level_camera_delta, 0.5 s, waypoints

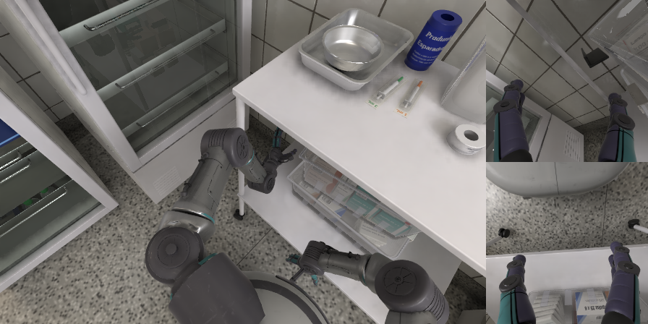R 174 829 132, 0 100 0, -71 0 70, 83, tips 0 -50 96, 8 49 97, -8 49 97. L 140 674 491, 51 2 86, 55 76 -35, 83, tips 0 50 96, 8 -49 97, -8 -49 97. Camera 1277, 0 85 52, 100 0 0

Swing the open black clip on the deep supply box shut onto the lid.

R500500500 L509498513501500500500
